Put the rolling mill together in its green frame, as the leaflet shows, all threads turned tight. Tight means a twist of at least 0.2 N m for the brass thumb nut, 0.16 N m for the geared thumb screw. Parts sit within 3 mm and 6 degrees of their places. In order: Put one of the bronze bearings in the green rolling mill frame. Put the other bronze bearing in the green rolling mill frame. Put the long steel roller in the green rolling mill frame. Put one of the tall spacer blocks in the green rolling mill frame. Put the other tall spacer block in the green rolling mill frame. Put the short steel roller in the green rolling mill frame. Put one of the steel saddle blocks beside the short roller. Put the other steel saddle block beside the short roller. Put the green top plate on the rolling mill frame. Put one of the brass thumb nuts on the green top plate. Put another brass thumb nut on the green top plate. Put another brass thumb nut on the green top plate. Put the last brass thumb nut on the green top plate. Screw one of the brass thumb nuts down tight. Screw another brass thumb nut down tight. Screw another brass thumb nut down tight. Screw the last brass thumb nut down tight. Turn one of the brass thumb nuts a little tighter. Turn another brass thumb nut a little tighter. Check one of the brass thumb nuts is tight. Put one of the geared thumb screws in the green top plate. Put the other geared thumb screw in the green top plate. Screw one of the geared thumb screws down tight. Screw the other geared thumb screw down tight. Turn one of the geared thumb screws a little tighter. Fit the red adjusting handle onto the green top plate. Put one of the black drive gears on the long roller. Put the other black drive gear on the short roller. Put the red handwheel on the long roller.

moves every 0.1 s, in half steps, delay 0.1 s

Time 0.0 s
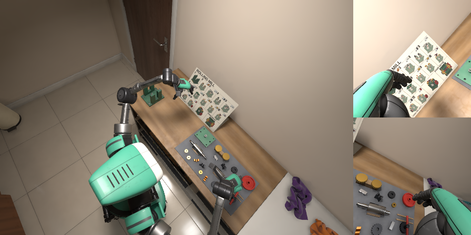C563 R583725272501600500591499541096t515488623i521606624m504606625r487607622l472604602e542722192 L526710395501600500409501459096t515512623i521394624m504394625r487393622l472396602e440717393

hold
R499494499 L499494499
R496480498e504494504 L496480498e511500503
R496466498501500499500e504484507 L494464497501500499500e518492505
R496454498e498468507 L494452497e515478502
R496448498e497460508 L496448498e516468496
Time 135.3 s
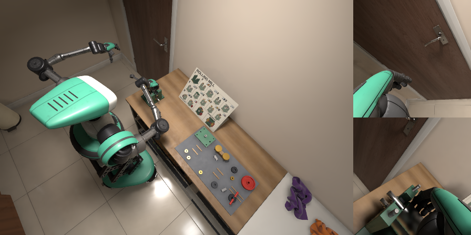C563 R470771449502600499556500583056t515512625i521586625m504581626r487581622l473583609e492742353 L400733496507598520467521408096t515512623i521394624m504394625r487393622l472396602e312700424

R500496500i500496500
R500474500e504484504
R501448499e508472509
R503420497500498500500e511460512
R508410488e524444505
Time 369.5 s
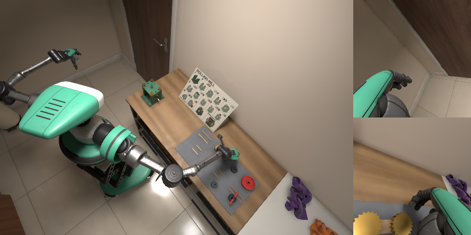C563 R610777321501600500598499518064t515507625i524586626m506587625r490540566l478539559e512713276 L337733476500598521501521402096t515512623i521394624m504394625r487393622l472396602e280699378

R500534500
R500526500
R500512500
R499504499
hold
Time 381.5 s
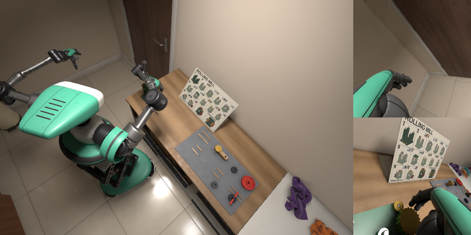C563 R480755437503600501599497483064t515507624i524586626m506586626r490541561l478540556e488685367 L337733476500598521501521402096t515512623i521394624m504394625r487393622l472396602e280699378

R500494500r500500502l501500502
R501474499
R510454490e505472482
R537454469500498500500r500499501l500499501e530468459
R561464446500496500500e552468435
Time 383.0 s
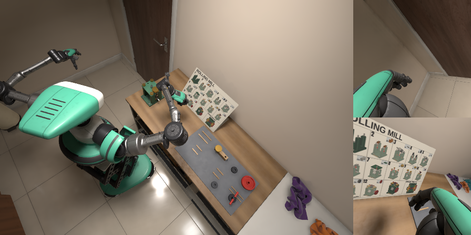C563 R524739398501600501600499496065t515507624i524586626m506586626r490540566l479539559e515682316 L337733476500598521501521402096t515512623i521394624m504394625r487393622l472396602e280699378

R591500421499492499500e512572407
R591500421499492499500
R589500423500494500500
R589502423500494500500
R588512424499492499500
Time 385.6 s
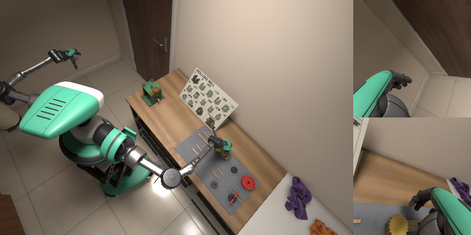C563 R598772335501600500598499517064t515507624i524586626m506586626r490540566l479539559e510717273 L337733476500598521501521402096t515512623i521394624m504394625r487393622l472396602e280700378

hold
R497516500
R497534500
R497542500e503492503
R497540500e505488506
R499532501
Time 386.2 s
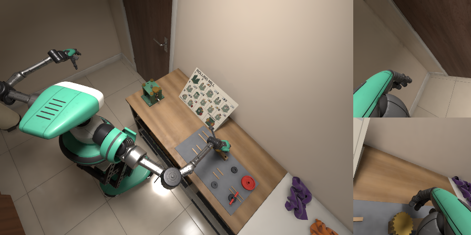C563 R598778335501600500598499517064t515507624i524586626m506586626r490540566l479539559e511716274 L337733476500598522501522402096t515512623i521394624m504394625r487393622l472396602e280700378

R500524500
R499512499
R499504499
hold
hold
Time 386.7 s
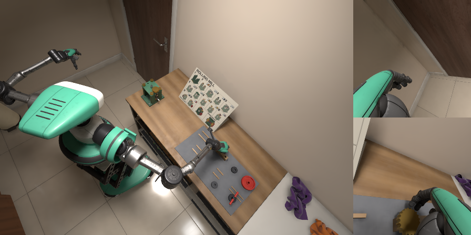C563 R598783335501600500598499517064t515507624i524586626m506586626r490540566l479539559e511715275 L337733476500598521500521402096t515512623i521394624m504394625r487393622l472396602e280699378

hold
Rt500503500i500498500m500497500
Rt500505500i500496500m500495500
Rm500495500
Rt499505500i500496500m500495500
Rt499504500i500496500m500495500
Rt500504500i500496500m500494500
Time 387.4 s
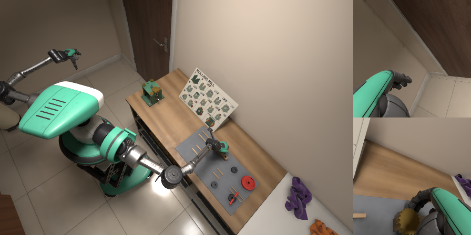C563 R598783335501600500598499517053t515513624i524582626m506580626r490540566l479539559e511715275 L337733476500598522501522402096t515512623i521394624m504394625r487393622l472396602e280699378

Rt500504500i500495500m500494500
Rt500504500i500495500m500499500
R500500500t500499500i500494500
Rt500503500i500498500m500497499
Rt501511498i500495499m500492498r500500498l500500498
Rt502520496i499492498m500490497r500500497
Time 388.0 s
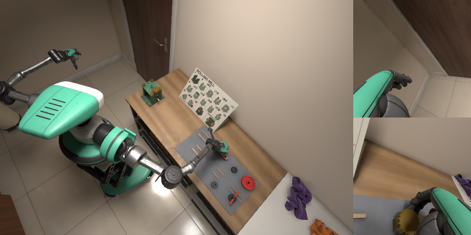C563 R598783335501600500598499517046t515515625i524576626m506576626r490540566l479539559e511715275 L337733476500598521501522402096t515512623i521394624m504394625r487393622l472396602e280699378

Rt502521496i499491498m500490497r500500497l501500497
Rt501521496i499489498m500489497r500500497
Rr500500497l501501497
Rr500500497
Rm500489497r500500497l500500498
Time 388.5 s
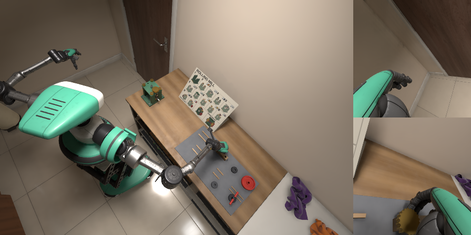C563 R598783335501600500598499517043t515517624i524575625m506575625r490540561l479540555e511715275 L337733476500598522501522402096t515512623i521394624m504394625r487393622l472396602e280699378

R500494500r500501497l500500498
R500476500
R497452503500498500500
R488426511500492500500t502521496r500501498l500501498
R477410522500486500500
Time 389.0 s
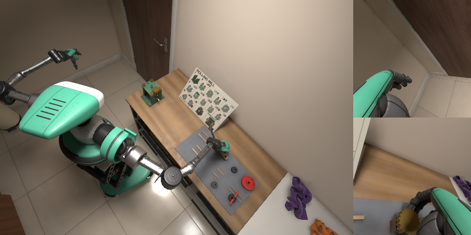C563 R597777335501600500598499518043t515517624i524575625m506575625r490541558l479540553e511715274 L337733476500598521501521402096t515512623i521394624m504394625r487393622l472396602e280699378

R459406538500478500500
R446408550500470500500r499501499l500501499
R438410557499466501500
R437410559500464503500
R437408559501464501500
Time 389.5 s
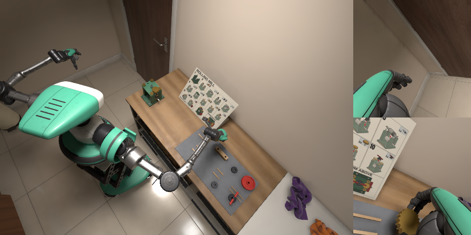C563 R585753347501600500591499541043t515517624i524575625m506574625r490542556l478542551e509715271 L337733476500598521501521402096t515512623i521394624m504394625r487393622l472396602e280699378

R438410557500464500500
R437410559500464500500
R437410559501464501500
R436412560500464503500
R434416561499462501500
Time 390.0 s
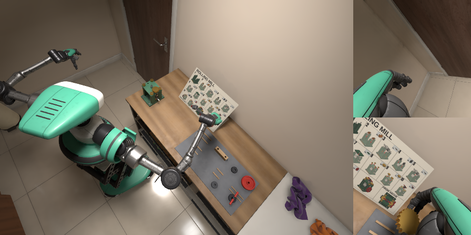C563 R569730361501600501573499568043t515517624i524575625m506574625r490542556l478542551e511712274 L337733476500598522501522402096t515512623i521394624m504394625r487393622l472396602e280699378

R428426567500460500500
R421442571501456501500
R415464576501454501500
R412480579500452500500
R412492582500450500500e510472543
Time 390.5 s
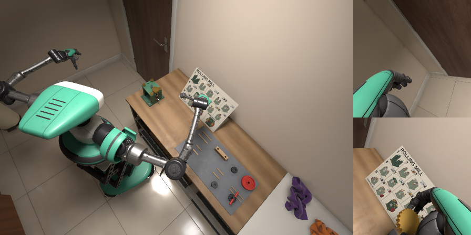C563 R548715380501600501541499591043t516517624i524575625m506574625r490542556l478542551e516704284 L337733476500598522501522402096t515512623i521394624m504394625r487393622l472396602e280699378

R412496582501450501500e510468546
R412496582501450501500
R411498580501450501500
R411500580501450501500
R412500582501450501500
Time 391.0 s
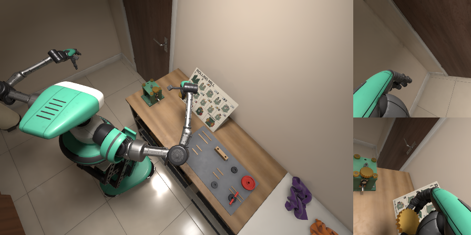C563 R527714400501600500500500600043t516517624i524575625m506574625r490542556l478542551e518697298 L337733476500598522501522402096t515512623i521394624m504394625r487393622l472396602e280700378

R411504583500450500500e497470579
R412510582500452500500
R414520578501452501500
R415534576501452501500
R419546575503454500500
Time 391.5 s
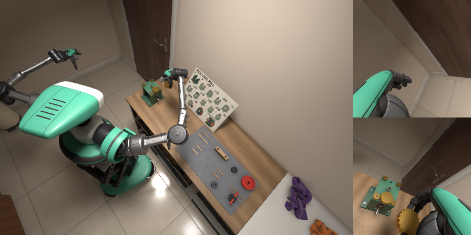C563 R503717421501600500456500590043t516517624i524575625m506574625r490542556l478542551e518691321 L337733476500598522501522402096t515512623i521394624m504394625r487393622l472396602e280699378

R422552572501458501500e477514590
R422556569501458501500e470516591
R421556571501456499500e460522595
R421556571501456499500e448526597
R422556569500458500500e435528601
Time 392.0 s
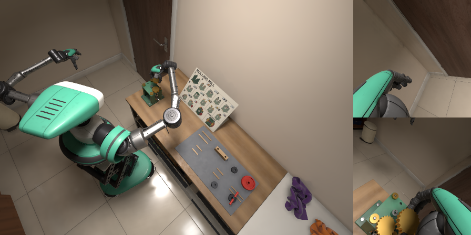C563 R480733443501600500420500561043t516517624i524575625m506574625r490542556l478542551e510695346 L337733476499598522501522402096t515512623i521394624m504394625r487393622l472396602e280699378

R428554564501462501500e430532592
R437554556503466500500e428530578
R459552535503478500500
R480544516501488499500
R497526506
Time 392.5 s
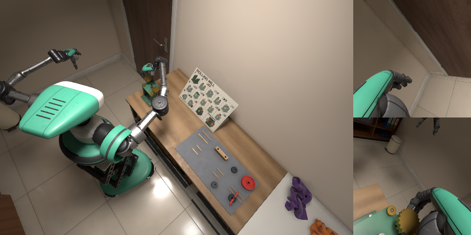C563 R464748457500600501406500535043t516517624i524575625m506574625r490542556l478542551e493703368 L337733476500598521501521402096t515512623i521394624m504394625r487393622l472396602e280699378

R500508500
hold
hold
hold
hold
R501496499
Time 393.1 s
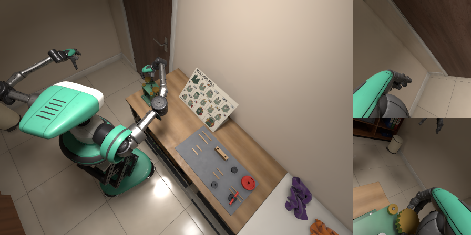C563 R464750458501600501406500534043t516517624i524575625m506574625r490542556l478542551e492705369 L337733476500598521501521402096t515512623i521394624m504394625r487393622l472396602e280699378

R500496497
hold
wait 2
R497500500
R496502498
R496504498501500501500
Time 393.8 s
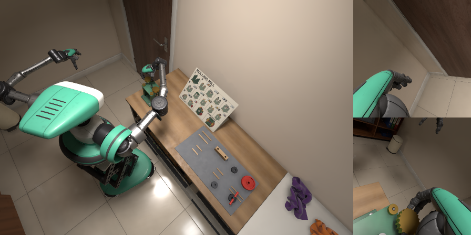C563 R464750457501600501406500534043t516517624i524575625m506574625r490542556l478542551e492705369 L337733476500598521501521402096t515512623i521394624m504394625r487393622l472396602e280699378

R499506499
R499506499
R499506499
R499504499
R500506500
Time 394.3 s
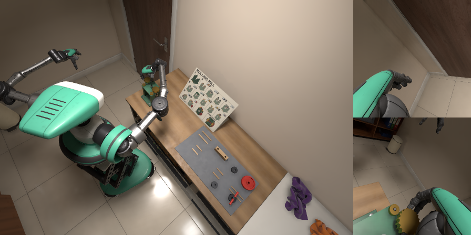C563 R463752457500600502406500534043t516517624i524575625m506574625r490542556l478542551e492706369 L337733476500598521501521402096t515512623i521394624m504394625r487393622l472396602e280699378

R500506500
R500506500
R501504499
R499502499
R499500499
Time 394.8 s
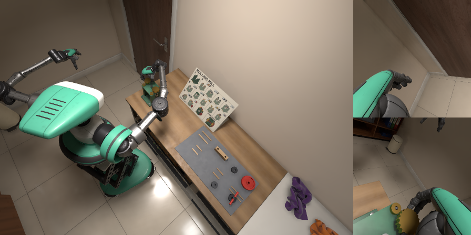C563 R463754457500600502406499534043t516517624i524575625m506574625r490542556l478542551e493707369 L337733476500598521501521402096t515512623i521394624m504394625r487393622l472396602e280699378

hold
hold
R501498499501544499500
R501498499501586499500e565462437
R500496497504598502500e553440437
R500498497503592503500e521422458 Le500500500
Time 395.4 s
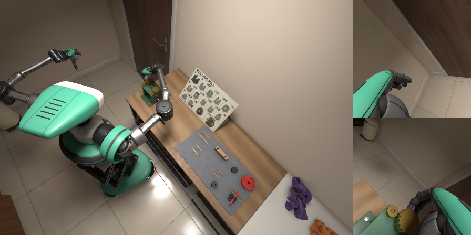C563 R464754457502600502427500568043t515517624i524575625m507574625r490542556l478542551e499704362 L337733476500598521501521402096t515512623i521394624m504394625r487393622l472396602e280699378

R499498499501586501500
R499498499500582500500
R499498499500578500500e456414503
R500498497500580500500e446428515
R500498497501586499500e455464522
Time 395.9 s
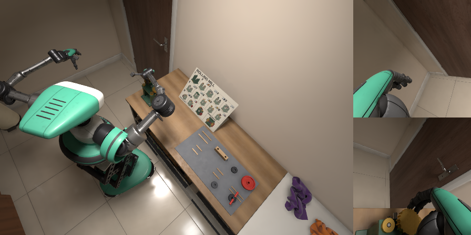C563 R463754457501600502486499599043t514517624i524575625m506575625r490542556l478542551e497682357 L337733476500598521501521402096t515512623i521394624m504394625r487393622l472396602e280700378

R499498499500594497500
R500498500500602497500e456516547
R500498500500606497500e460546557
R500498500501608499500
R500498500500610500500
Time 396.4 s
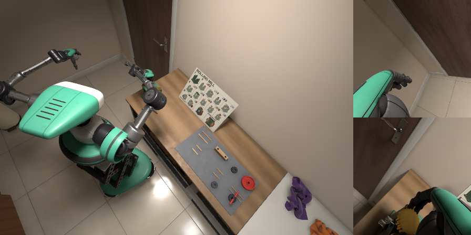C563 R464754457502600501574498567043t515517624i524575625m507575625r490542556l478542551e486682366 L337733476500598521501521402096t515512623i521394624m504394625r487393622l472396602e280700378

R499498501499610499500e421560559
R499498499499594499500e436572551
R500498497499552499500t504521495i498490498r500501500
hold
hold
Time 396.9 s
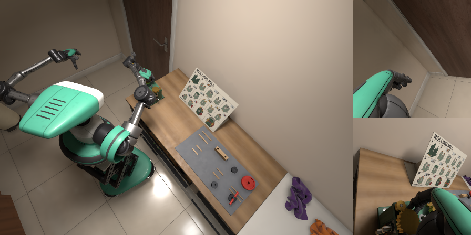C563 R464754457502600500600498501043t515517624i524575625m506575625r490543556l478542551e471695379 L337733476500598521500521402096t515512623i521394624m504394625r487393622l472396602e280699378

R499500499t503518497i498491499m500491498
Rt500508499i499496499m500496499
Rt499500500i501500500m500501500
Rt499499500i500501500m500501500
Rt499498500i500501500m500502500
Rt499498500i500502500m500502500
Rt499496500i500504500m500505500
Rt500492500i500509500m500509500r500500503l500499501
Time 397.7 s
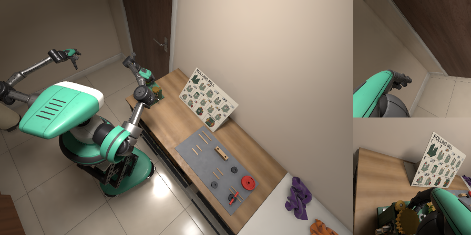C563 R463754457502600499600498501048t515515624i524578626m506578626r490543556l478542550e470695379 L337733476500598521501521402096t515512623i521394624m504394625r487393622l472396602e280699378

R501500499500502500500r500498506l501498505
Rt500496500r500499504l500499504
R500498500i500501500r500498505l501499506
Rr500499504
Rr500498503l501499504
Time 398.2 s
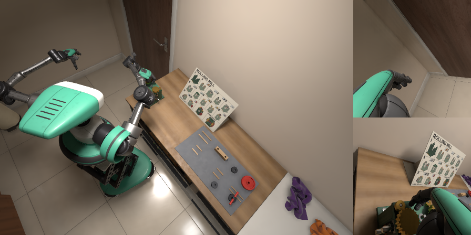C563 R463754457502600499600498500064t515507624i524587626m506586626r490541562l478540555e470695379 L337733476500598521501521402096t515512623i521394624m504394625r487393622l472396602e280699378

R500488500r500500502l500500502e504500499
R500476500e507504499 Le500502500
R501466499r500500501e507506499
R503464500e504504499 Le499504501
R500476500e503502500 Le500496500
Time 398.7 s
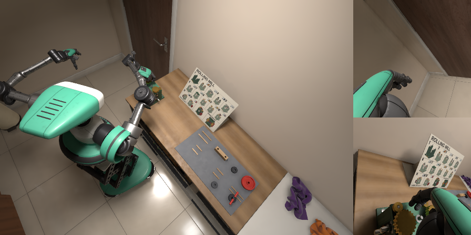C563 R463750457502600499600498500064t515507624i524586626m506586626r490540566l478539559e471696379 L337733476500598522501522402096t515512623i521394624m504394625r487393622l472396602e280700378

R500488500
hold
hold
hold
Rt510506501i500507499m500502500r500500501
Rt538525497i501519496m500515501r500498510l500500502
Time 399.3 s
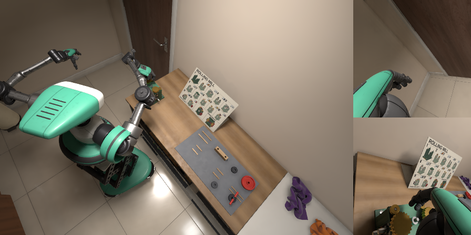C563 R464747457502600499600498500064t515507624i524586626m506586626r490540566l478539559e471696379 L337733476500598521501521402096t515512623i521394624m504394625r487393622l472396602e280699378

Rt554549482i502542484m499540496r497519544l498504525
Rt543568464i502543479m498557481r493568551l490533544
Rt505572454i501531481m498547476r493600520l485572530
Rt484551465i500513489r495583487l484577500
Rt488522484i500505494m500507494r500531486l489541489
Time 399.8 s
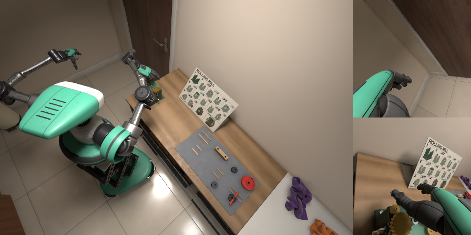C563 R464747457502600499600498500047t574578592i526636605m505644611r483603621l473573604e471696379 L337733476500598521501521402096t515512623i521394624m504394625r487393622l472396602e280699378

Rt494505498i498496503m500496503r500506495l498510493
Rt498489508i492471521m499466520r501485510l499498501
Rt490476512i491436527m499416511r503442514l502474511
Rt480462509i494422517m501405475r506410485l511435499
Rt469456498i498442504m503433454r506424453l515429471
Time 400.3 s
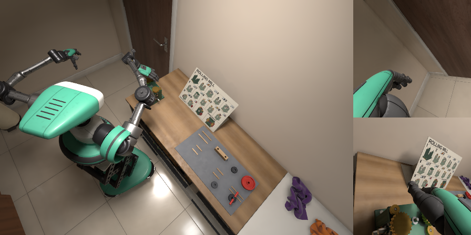C563 R464747457502600499600498500004t555591585i519610622m503610624r484615617l462608597e471696379 L337733476500598521501521402096t515512623i521394624m504394625r487393622l472396602e280699378

Rt474469494m502476464l509456459
Rt483480494m501496487l506488472
Rt492492497i500498499m500499494r501499493l503499491
R500498500500498500500t498497498i500498499m500500495r500501495l502500495
R504488499500484500500t499498499i501496499
